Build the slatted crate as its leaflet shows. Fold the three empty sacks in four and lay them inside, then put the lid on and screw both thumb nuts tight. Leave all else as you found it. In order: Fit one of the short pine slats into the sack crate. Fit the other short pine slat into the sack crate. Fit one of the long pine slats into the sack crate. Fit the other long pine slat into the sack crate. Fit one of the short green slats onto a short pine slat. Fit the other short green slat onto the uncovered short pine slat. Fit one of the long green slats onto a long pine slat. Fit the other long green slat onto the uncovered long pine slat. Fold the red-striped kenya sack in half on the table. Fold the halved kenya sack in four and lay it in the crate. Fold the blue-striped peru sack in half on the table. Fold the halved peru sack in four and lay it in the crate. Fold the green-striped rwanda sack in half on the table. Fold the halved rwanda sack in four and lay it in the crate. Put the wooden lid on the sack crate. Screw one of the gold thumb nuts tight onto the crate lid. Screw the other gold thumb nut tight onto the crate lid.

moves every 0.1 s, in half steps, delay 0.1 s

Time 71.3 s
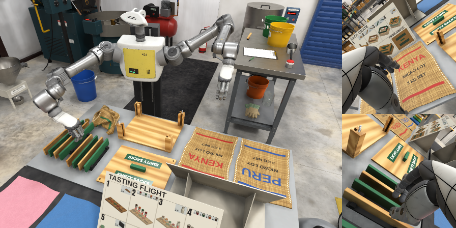C537 R386699462500600501595500468018t516533634i525568635m507568635r489568631e341660558 L574662517499600500527500596104t509510633i525388635m506387635r489387631e594602638

R550500524
R550500524
R551502522490484503500
R551500522
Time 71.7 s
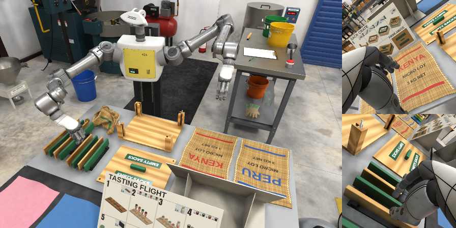C537 R386703462500600500595500468018t516533634i525568635m507568635r489568631e341663558 L574662517499600500527500596104t509510633i525388635m506387635r489387631e594602638

R550498524492484501500
R548496522
R548496522
R550494521
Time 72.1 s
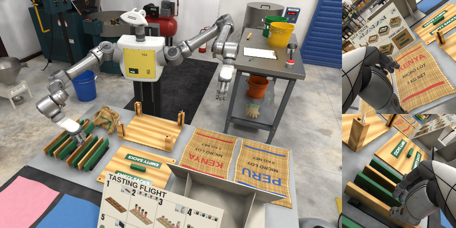C537 R387707462500600500595500468018t516533634i525568635m507568635r489568631e341665559 L574662517499600500527500596104t509510633i525388635m506387635r489387631e594602638

R550492521
R550488521
R548488522
R548486522
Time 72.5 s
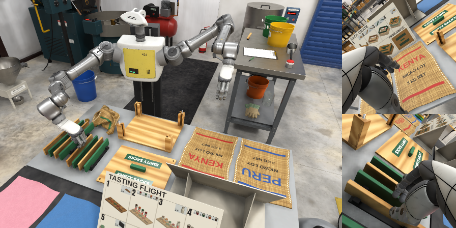C537 R387709462500600500595500468018t516533634i525568635m507568635r489568631e341666559 L574662517499600500527500596104t509510633i525388635m506387635r489387631e594602638

R548484522
R551482522
R551482522
hold
